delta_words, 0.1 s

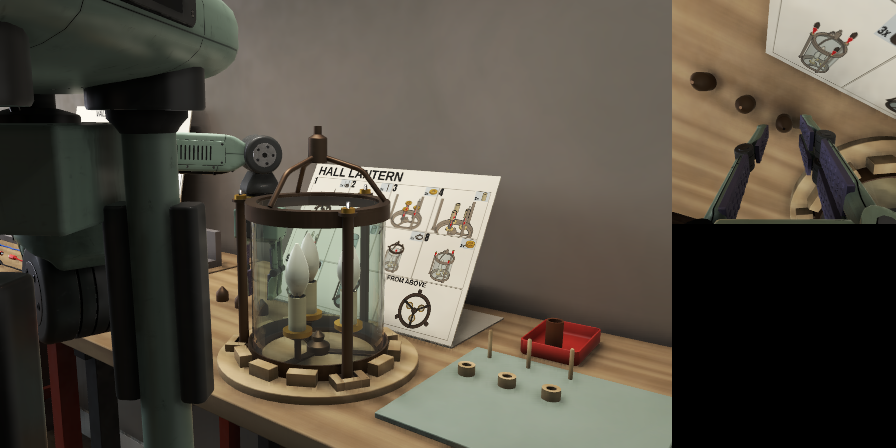R -138 313 1095, 0 100 0, 97 0 -26, 38. Base. Camera 367, 0 18 98, 100 0 0

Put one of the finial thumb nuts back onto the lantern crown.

R down 22 tipaway 0 close 2 B500500500
